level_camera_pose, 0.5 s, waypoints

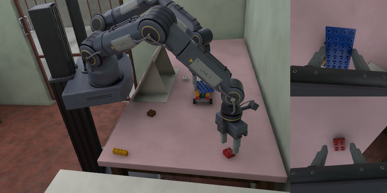R 223 631 667, 0 100 0, 38 0 -93, 53. L 196 550 995, 0 100 0, -99 0 -16, 63. Base. Camera 1417, -7 50 86, 99 14 0
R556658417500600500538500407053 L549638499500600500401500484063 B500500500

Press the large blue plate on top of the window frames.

L552640517500600500403500525053 B500500501
